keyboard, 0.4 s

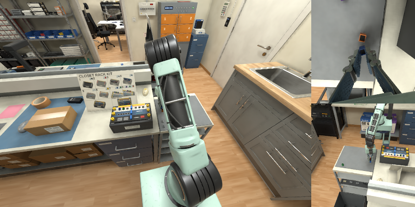R 48 628 584, 0 100 0, -90 0 -44, 14. Base. Camera 676, 0 72 69, 100 0 0

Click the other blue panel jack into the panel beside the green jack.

> r7 x14
